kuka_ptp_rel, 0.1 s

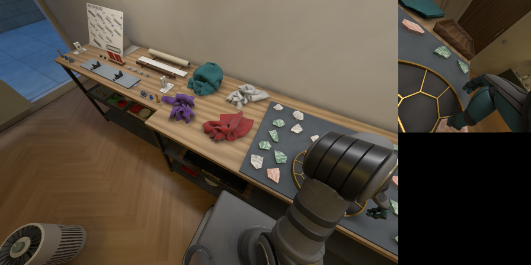R joints -30 29 -60 115 -19 48 97, 366 -240 72, -3 -2 -100, -35 -94 2, 61, tips 13 3 105, 18 77 106, 3 79 105. Torso joints 474. Base. Camera 1 196 635, 49 29 -82, 51 -86 0

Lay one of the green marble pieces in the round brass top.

PTP_REL {A1 5.08, A2 -1.53, A3 2.59, A4 -0.30, A5 -0.85, A6 -5.73, A7 -8.62}
GRIP(59.7)
SET_thumb({thumb_x 0.0, thumb_y -3.4, thumb_z 0.0})
